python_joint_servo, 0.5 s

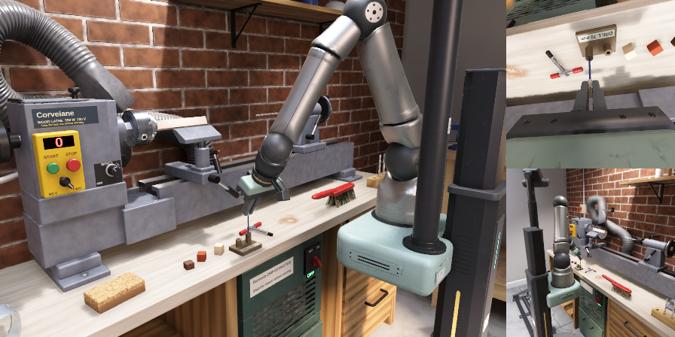R joints -63 18 -8 134 -66 28 123, 357 282 109, 53 -6 -85, 11 99 0, 6. Torso joints 455. Base. Camera -320 955 451, 68 -70 -23, -72 -69 -1
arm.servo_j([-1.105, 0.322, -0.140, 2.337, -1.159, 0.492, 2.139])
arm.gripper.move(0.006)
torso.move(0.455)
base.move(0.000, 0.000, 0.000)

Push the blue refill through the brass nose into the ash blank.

arm.servo_j([-1.074, 0.246, -0.104, 2.319, -1.037, 0.549, 1.988])
arm.gripper.move(0.000)
